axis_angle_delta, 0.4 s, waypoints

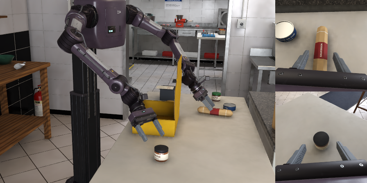R 652 -404 88, 73 -23 -64, -30 -95 0, 83. L 658 229 48, 67 14 -73, 21 -98 0, 66. Base. Camera 1293 -1480 627, -54 80 -27, 83 56 1

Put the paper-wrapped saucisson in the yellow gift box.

right position: 0.0 0.0 0.0; rotation: -0.08 -0.34 -0.94 0.5
left position: 2.1 0.4 -2.4; rotation: -0.04 -0.23 -0.97 0.8
base: 0.0 0.0 0.0
